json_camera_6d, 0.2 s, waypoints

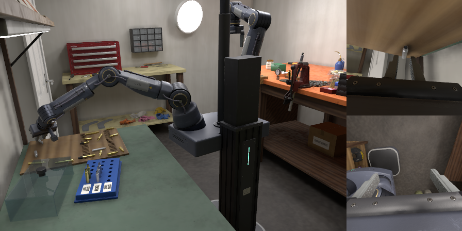R 382 -438 1720, 4 95 31, 87 -18 45, 110. L -659 109 1358, -49 52 70, -70 25 -67, 24. Base. Camera 547, -4 -95 -31
{"right": {"position": [0.382, -0.438, 1.720], "rotation": [-0.483, -0.256, 0.837, 0.875, -0.183, 0.448], "gripper": 0.110}, "left": {"position": [-0.659, 0.109, 1.358], "rotation": [0.521, 0.819, -0.240, -0.698, 0.248, -0.671], "gripper": 0.024}, "base": [0.000, 0.000, 0.000]}

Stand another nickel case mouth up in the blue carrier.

{"right": {"position": [0.382, -0.438, 1.720], "rotation": [-0.483, -0.257, 0.837, 0.875, -0.182, 0.449], "gripper": 0.110}, "left": {"position": [-0.660, 0.121, 1.362], "rotation": [0.519, 0.820, -0.240, -0.701, 0.248, -0.669], "gripper": 0.024}, "base": [0.000, 0.000, 0.000]}
